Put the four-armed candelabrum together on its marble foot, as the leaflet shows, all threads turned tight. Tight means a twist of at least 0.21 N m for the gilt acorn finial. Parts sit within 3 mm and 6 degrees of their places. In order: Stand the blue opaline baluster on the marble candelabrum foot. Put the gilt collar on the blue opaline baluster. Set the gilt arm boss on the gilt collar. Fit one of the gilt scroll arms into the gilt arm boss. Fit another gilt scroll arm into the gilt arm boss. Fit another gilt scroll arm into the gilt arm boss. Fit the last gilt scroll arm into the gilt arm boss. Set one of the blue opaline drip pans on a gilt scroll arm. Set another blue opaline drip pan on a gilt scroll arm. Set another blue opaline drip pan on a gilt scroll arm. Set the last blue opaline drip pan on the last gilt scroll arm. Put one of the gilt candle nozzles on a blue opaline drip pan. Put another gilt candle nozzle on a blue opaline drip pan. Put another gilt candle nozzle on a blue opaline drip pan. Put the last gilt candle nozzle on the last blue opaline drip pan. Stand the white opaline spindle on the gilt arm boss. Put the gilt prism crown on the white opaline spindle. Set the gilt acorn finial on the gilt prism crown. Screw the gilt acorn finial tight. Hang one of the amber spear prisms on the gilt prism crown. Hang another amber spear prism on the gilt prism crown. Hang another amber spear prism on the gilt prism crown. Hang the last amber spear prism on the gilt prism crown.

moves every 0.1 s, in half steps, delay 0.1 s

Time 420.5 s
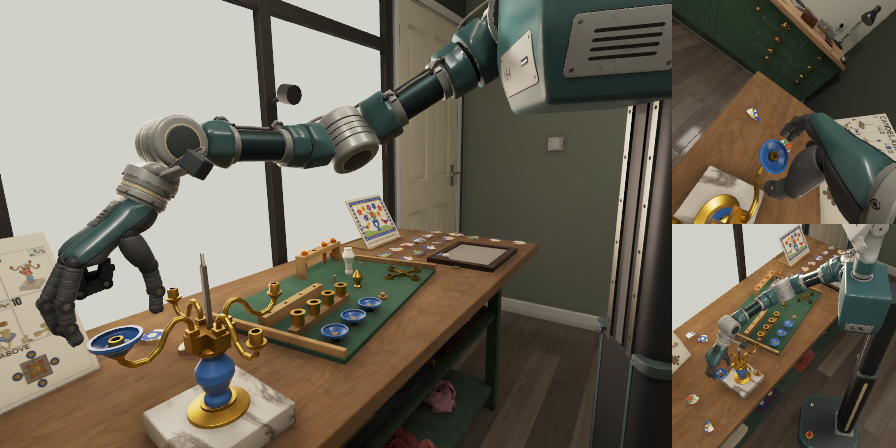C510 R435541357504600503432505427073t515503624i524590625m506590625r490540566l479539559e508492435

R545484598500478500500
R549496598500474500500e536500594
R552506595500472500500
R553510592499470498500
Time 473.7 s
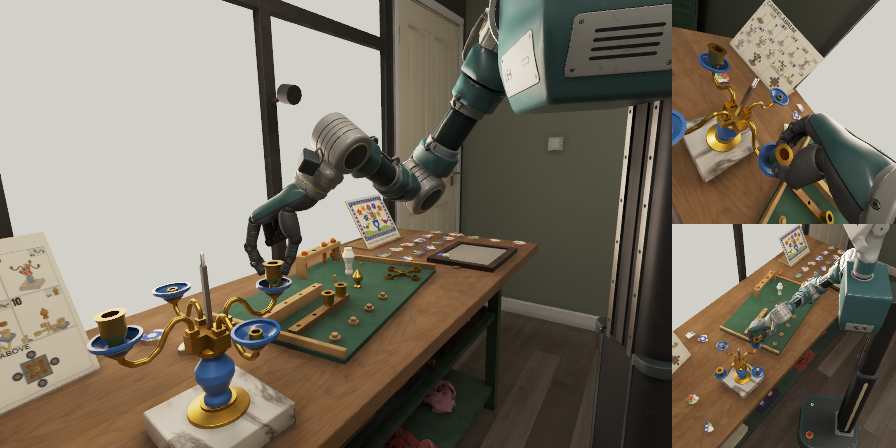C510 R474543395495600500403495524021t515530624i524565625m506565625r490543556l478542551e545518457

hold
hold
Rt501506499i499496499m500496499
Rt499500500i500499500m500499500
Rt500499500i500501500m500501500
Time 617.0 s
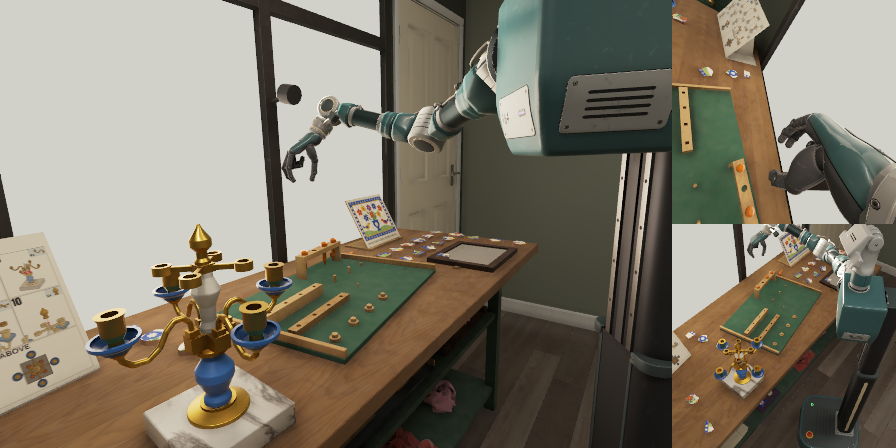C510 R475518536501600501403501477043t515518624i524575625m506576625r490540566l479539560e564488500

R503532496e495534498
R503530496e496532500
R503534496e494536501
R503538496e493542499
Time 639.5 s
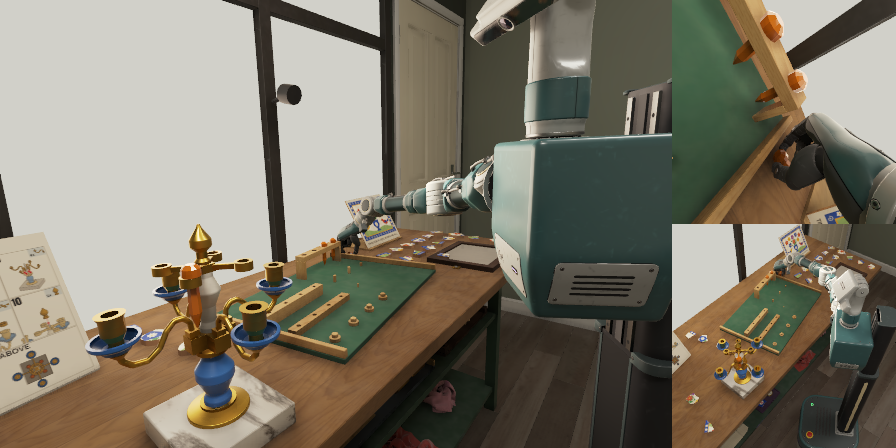C510 R510593590510594532404500528010t515529624i516563625m507544564r490541557l478542552e574531503

hold
R502474495m500501499r500501499l500500499e499486503
R500446491
R492418481498498501500
R481408467495496503500
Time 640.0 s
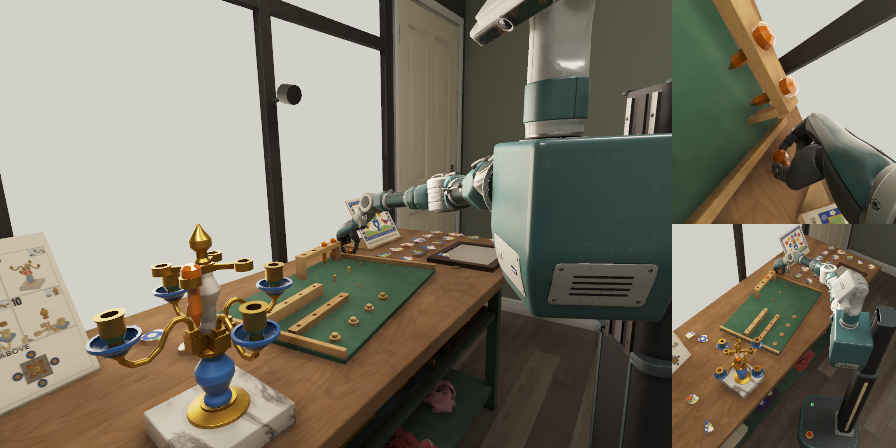C510 R510586589510594532404501528010t515529624i516563625m507545563r490542556l478542551e577526504

R468410451490494503500
R458420436486490503500
R451430428483486502500
R450438422480484504500
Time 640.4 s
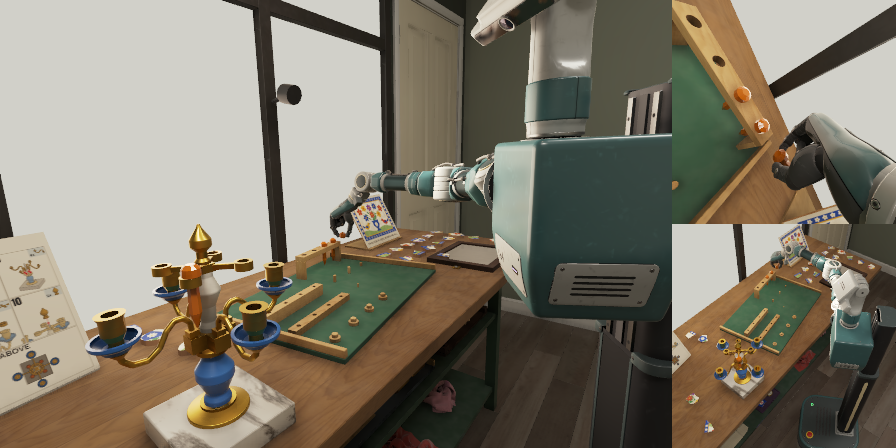C510 R501568579506597525403501522010t515529624i516563625m507545562r490542556l478542551e579521504

R449446416478484505500
R450450413477482503500
R451454411476482501500
R453456410478484500500
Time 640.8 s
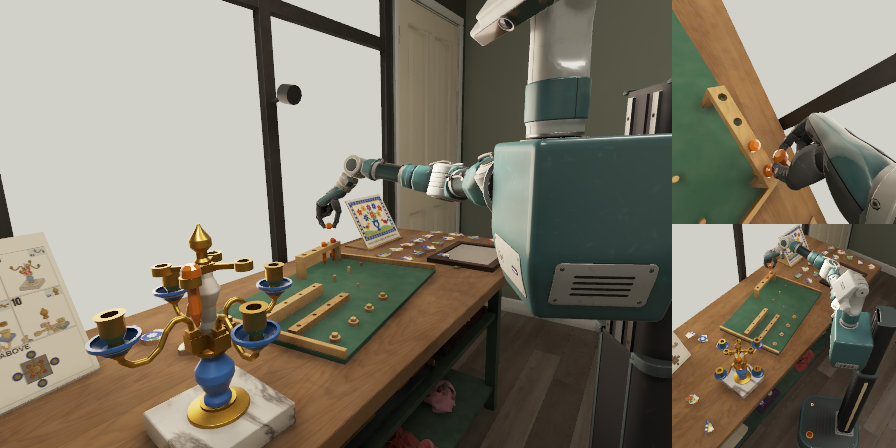C510 R490557561502600509400501510010t515529624i516563625m507545562r490542556l478542551e574521504

R453458407478484500500
R456460408478484500500e464494496
R457462405477482499500e462494493
R459460404477482499500e457500491
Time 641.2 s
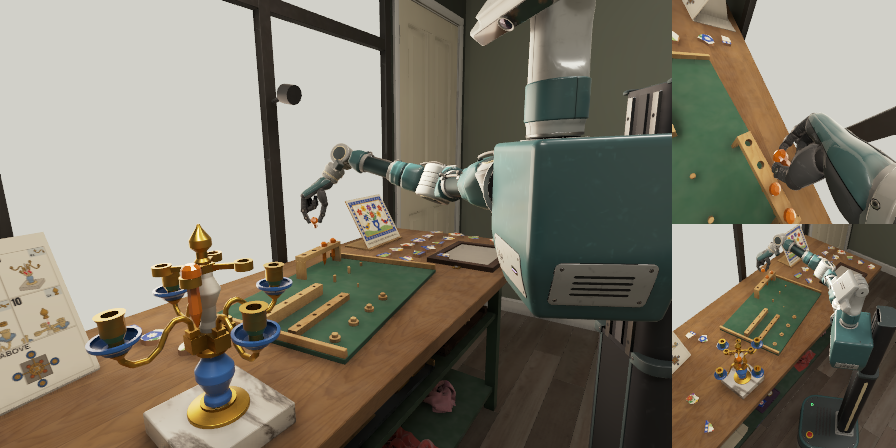C510 R479549541501600492400501498010t515529624i516563625m507545562r490542556l478542551e567520503

R461464403477484499500
R462464402476484497500
R464464401478484496500
R464464401478484496500
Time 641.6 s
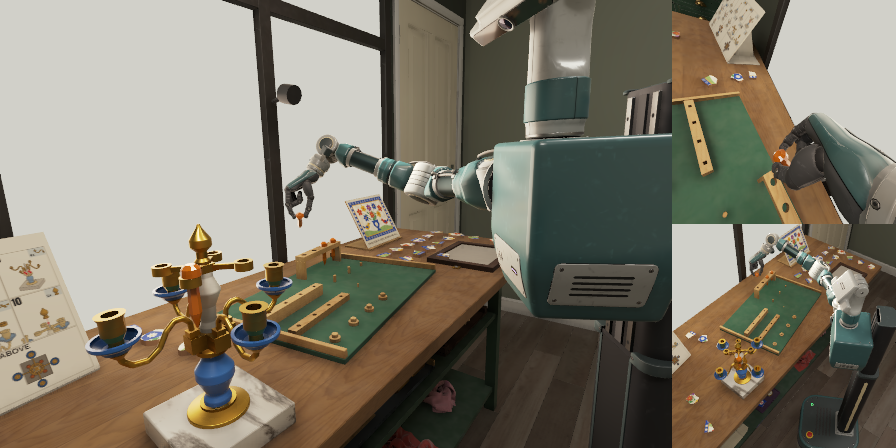C510 R470541520505597475401501485010t515529624i516563625m507545562r490542556l478542551e558521501

R468466400478482496500
R469468399477482494500
R471468398478484493500
R471468398478484493500
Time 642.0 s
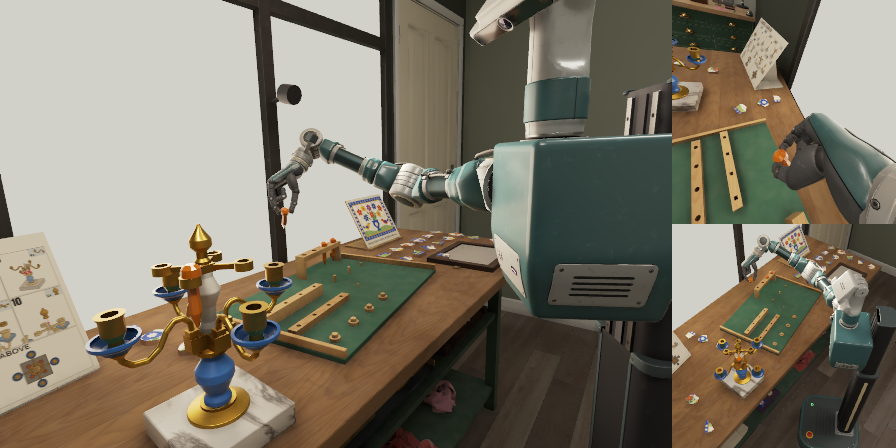C510 R462534498513591461404502472010t515529624i516563625m507545562r490542556l478542551e547522498

R475468396477484491500e449496477
R475468396479484491500
R478470394479484491500
R480472393479484491500
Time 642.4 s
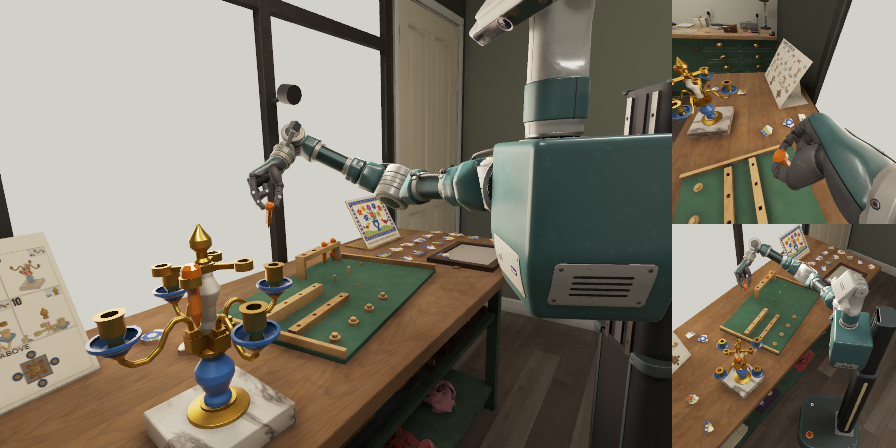C510 R456527476524583449408502461010t515529624i516563625m507545562r490542556l478542551e536522492

R482472392479482491500
R483472394481482490500
R485474393481484490500e451498462
R488476391480484488500
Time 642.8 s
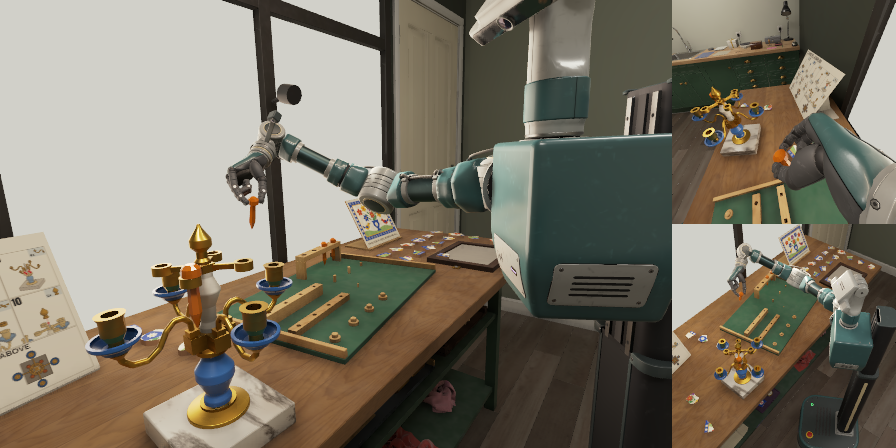C510 R452521453537572441414502449010t515529624i516563625m507545562r490542556l478542551e526522485

R492478389482484487500
R492480389482484487500
R493480388482484487500
R496482389481484485500t502510498r500501499
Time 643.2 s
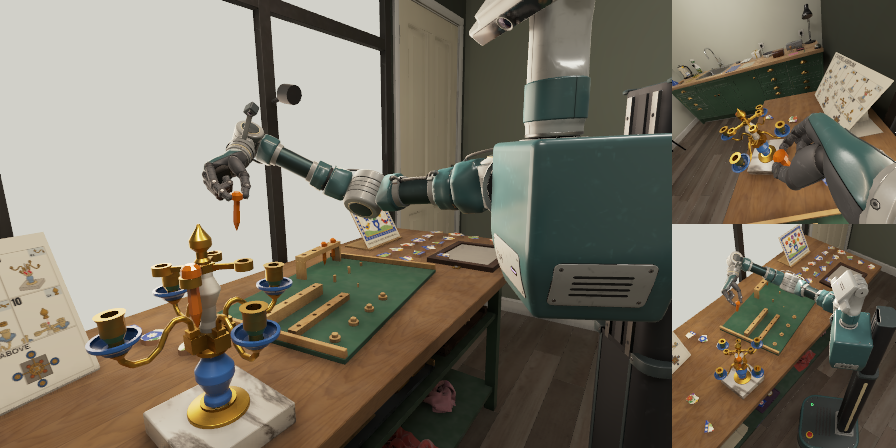C510 R449516429550560438421502438010t515529624i516563625m507545562r490542556l478542551e515524474

R500484387484484486500e460506446
R504488387486486487500e465504451
R509490387490490489500
R511494392492494493500
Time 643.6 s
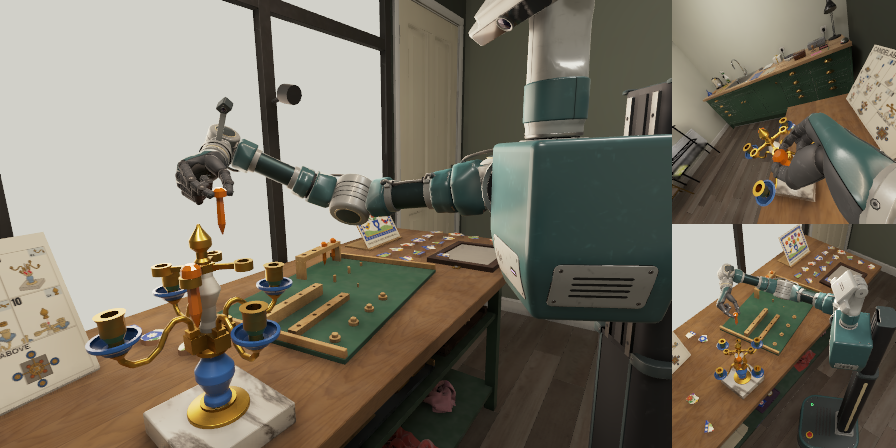C510 R449512405563547438429502430010t516529624i516563625m507545562r490543556l478542551e508526464

R512500410495496496500
R510506436
R507506467
R505502488
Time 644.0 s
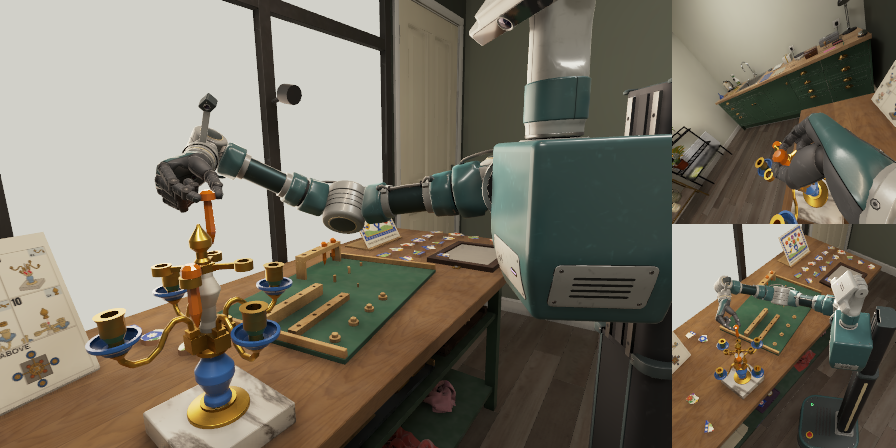C510 R451513388566543438431502428010t516529624i516563625m507545562r490543556l478542551e505529458

hold
hold
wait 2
R502500499
R500502500
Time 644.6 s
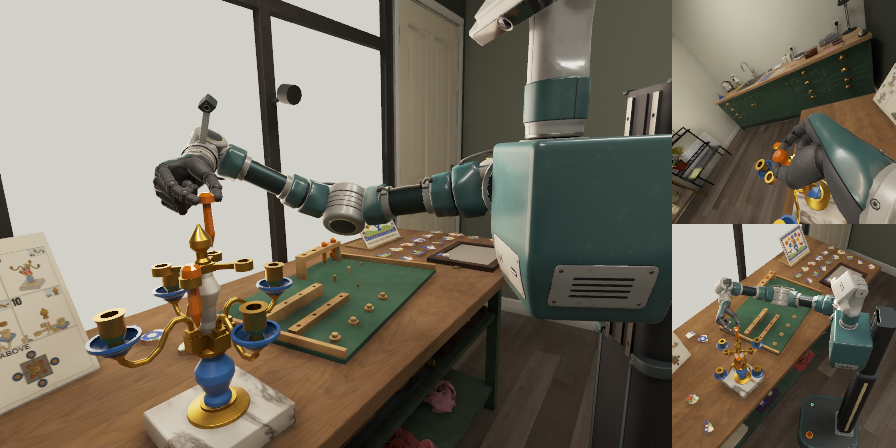C510 R451513388566543438431502428010t516529624i516563625m507545562r490543556l478542551e506529459

hold
hold
hold
R504506498
R506518499499500503500
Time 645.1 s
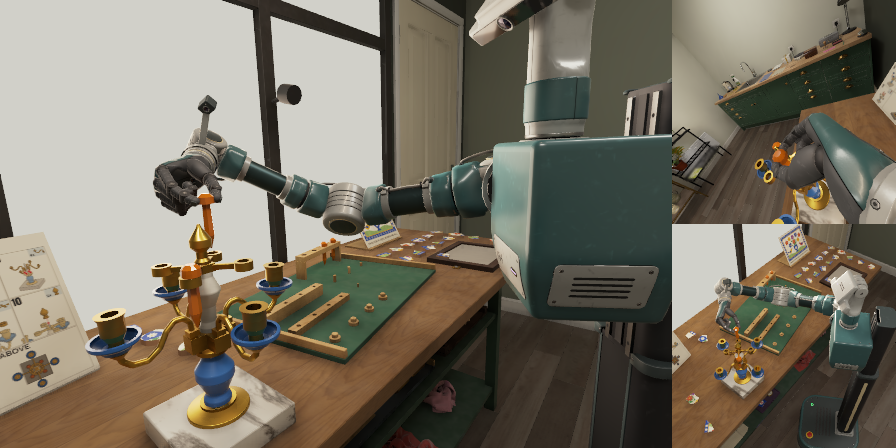C510 R451513388566543438431502428010t516529624i516563625m507545562r490543556l478542551e506530459

R504532498
R503542496
R503548496
R503548496
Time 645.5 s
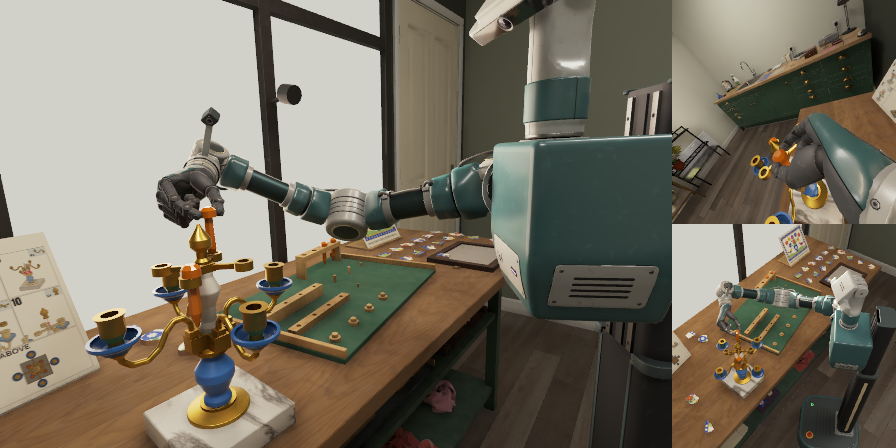C510 R451521388565543438431501428010t516529624i516563625m507545562r490543556l478542551e507535459

R501542497
R501538497t500511497i501491498e506512503
R502530499e505508504
R504522498
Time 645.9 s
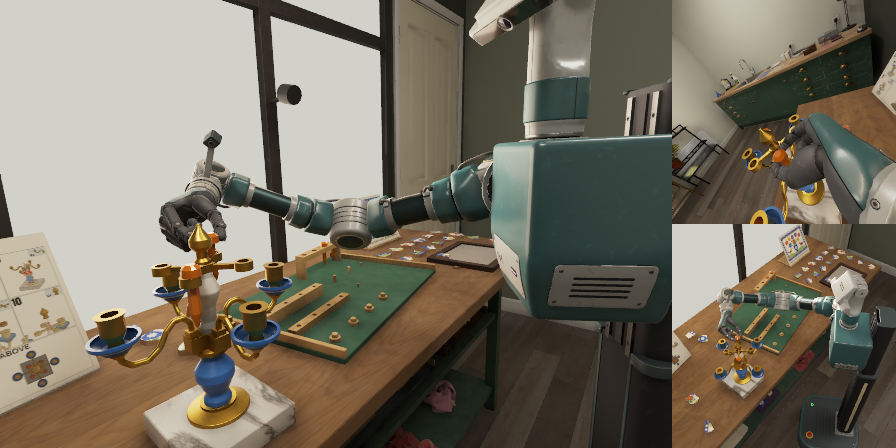C510 R451530388565543438431501428010t515529624i515563625m507545562r490543556l478542551e509539460

hold
R503502496
hold
hold
Rt501505499i501495499
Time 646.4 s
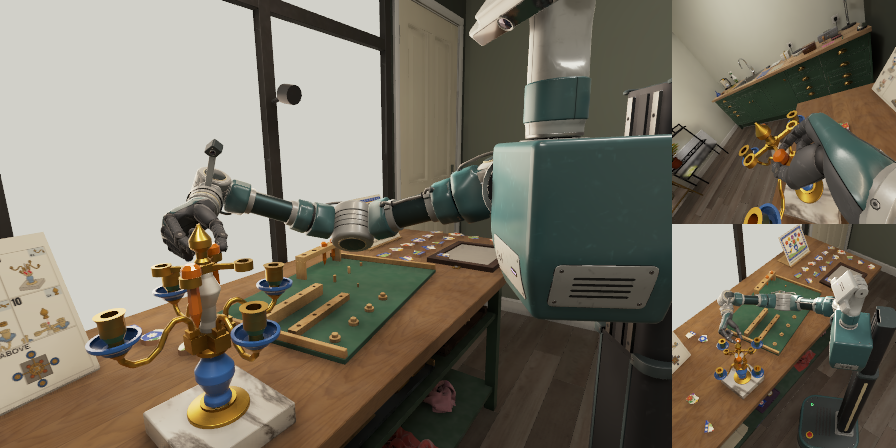C510 R451532388565543438431501428012t515528624i515565626m507545562r490543556l478542551e509540460

Rt499500500i500499500
Rt500499500i500501500
Rt500498500i500502500
Rt500498500i500502500
Rt500497500i500503500
Rt500493500i500507500m500499504r500499504l500499503
Rt500494500m500498507r500499503
Rm500498507r500498506l501498506
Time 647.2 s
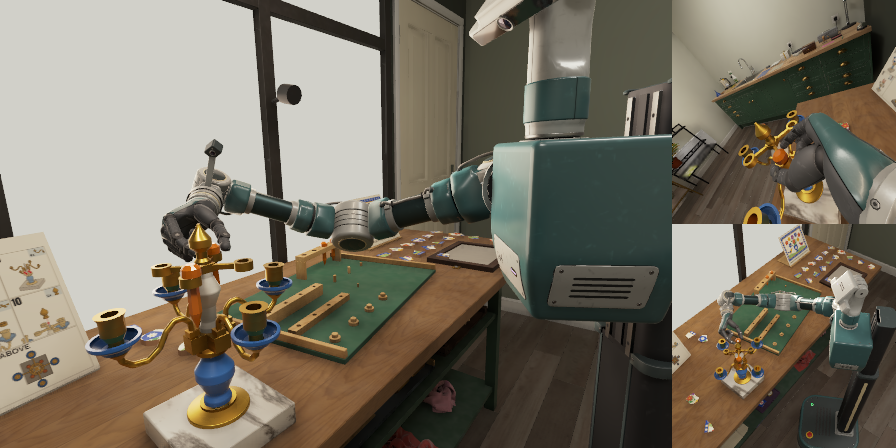C510 R451532388565543438431501428021t515522624i515572626m507544566r490542558l478541553e509540460

Rm500500506r500499504l501499503
Rm500500505r500500504
Rr500500503l500500502
hold
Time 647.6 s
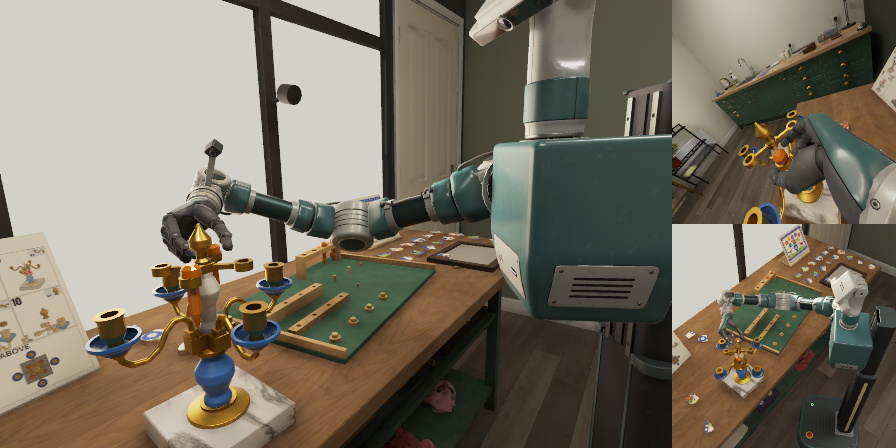C510 R451532388565543438431501428023t515521624i515573626m507543574r490541564l478540557e509540460

Rr500500502
Rr500500502l500500502
R496496502r500499501
R491488509l501500501
R486482512
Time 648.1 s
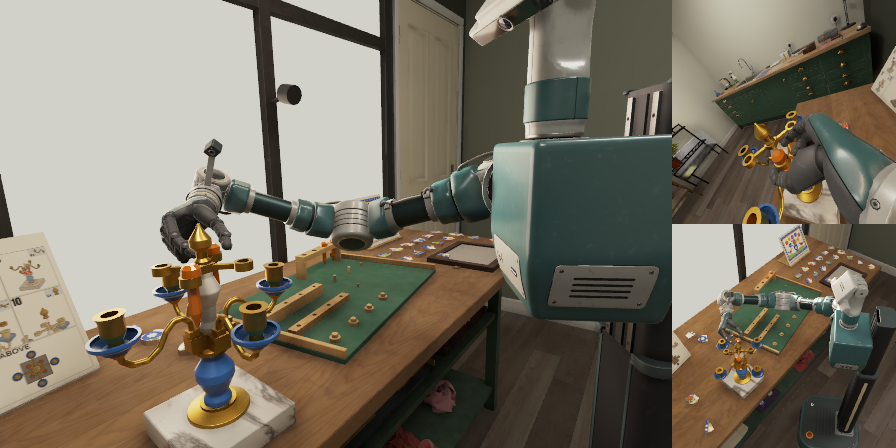C510 R450531389565543438431501428023t515520624i515573626m507543574r490540566l478540559e509538460

R488484511
R492488506
hold
hold
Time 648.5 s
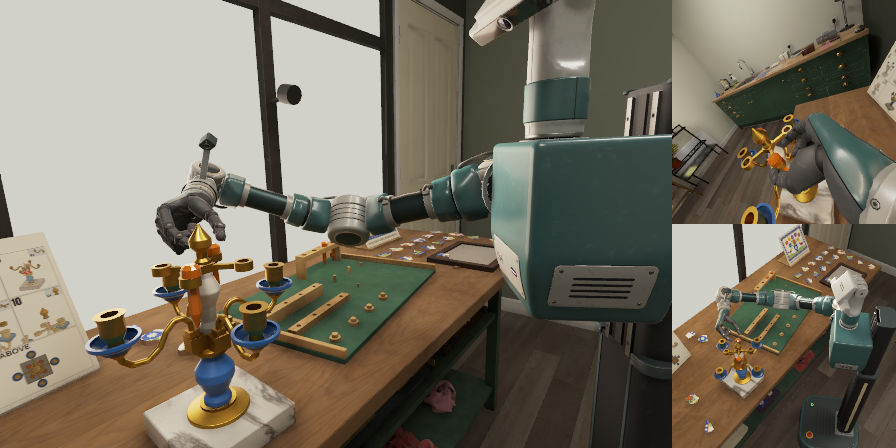C510 R448529392565543438431501428023t515520624i515573626m507543574r490540566l479540559e507536459

hold
Rt500499500i500502500m500500501
Rt500492502i501510502m499501512
Rt500481502i504518502m498514535
Rt500473500i505525499m499537546
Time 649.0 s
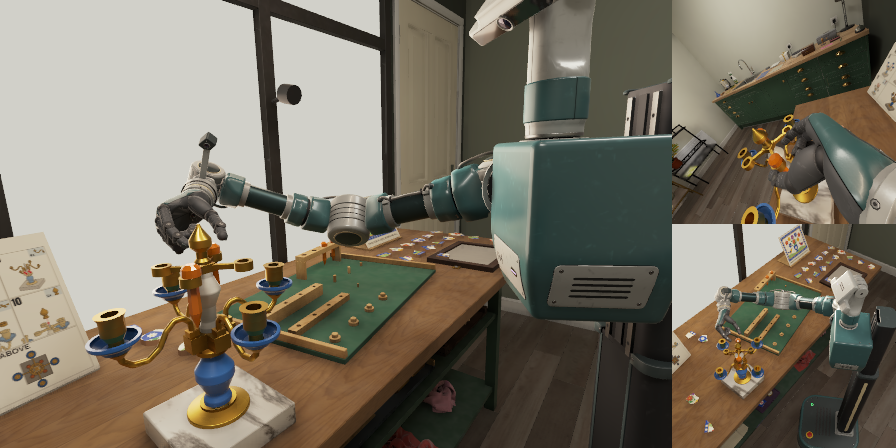C510 R448529392565543438431501428039t515511626i517585628m505545591r490540566l479540559e507536459

Rt500477497i506521496m501557535
Ri505513497m502546515
Rm501527501
Rm500510499
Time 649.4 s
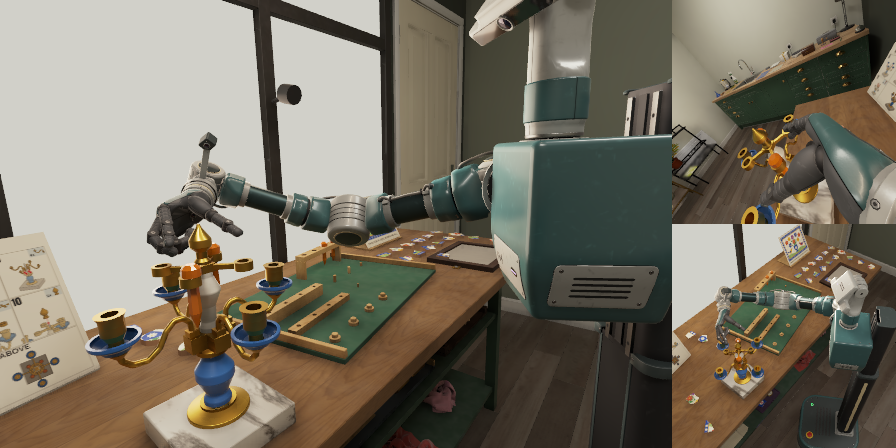C510 R448529392565543438431501428096t515489623i523604625m506603626r490540566l479540559e507536459

hold
hold
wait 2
R488494524501502502500t500508501i500495501m500496500
R473490552501506502500t500514501i500490501m500491500
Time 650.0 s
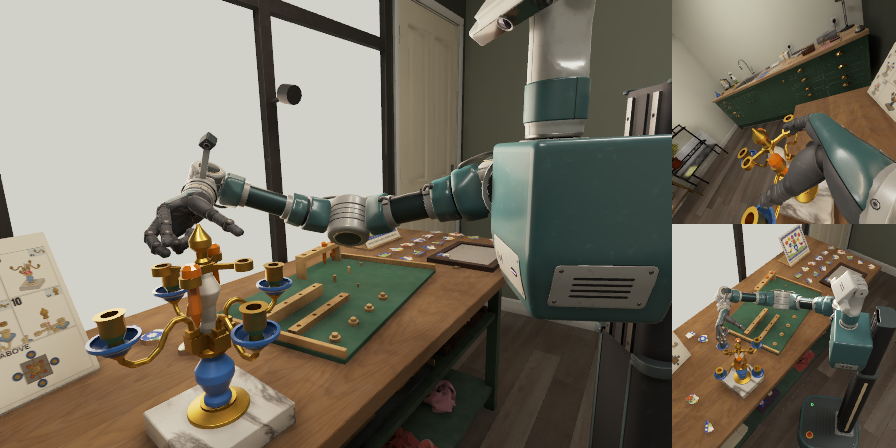C510 R448529392565544438431501428096t515489623i524605625m506606625r490540566l479540559e507535459

R465492575505516504500t500515501i500489500m500488500
R464496587508524507500t500512500i500493499m500488500
R469498588511530508500t500513500i500492499m500488500
R476500580512532510500t500514500i500489500m500488500
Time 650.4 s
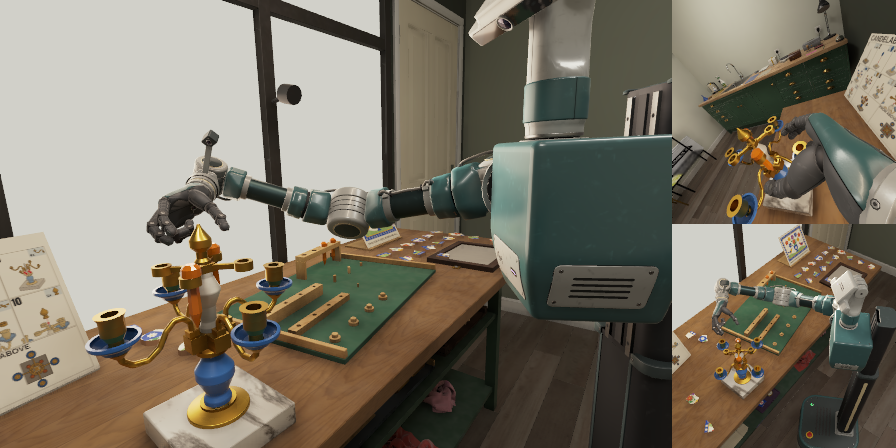C510 R439528409555548432422501438070t515506624i524591626m506592625r490540566l479540559e510531465

R482502573514534509500t500512500i500489500m500488500e534492552
R485504571513534507500t500503500i500488500m500488500
R488504572513534507500t500502500i500495500m500495500
R488504572514534506500t500502500i500495500m500495500
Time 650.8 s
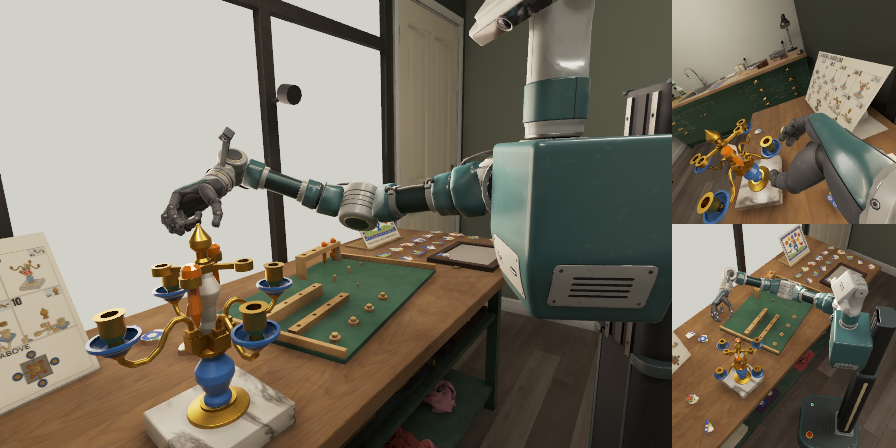C510 R435529426534558425409501459044t515518624i524577626m506576625r490540566l479540559e518530476

R491504573514534506500t500499500i500499500m500499500
R494506571514534504500t500508499i500494499m500494499r500500499l500500499
R497508572514534502500t500502500i500499500m500499500r500500501l500499500
R497508572514534502500t500507499i500496499m500496499r500500499e542488537
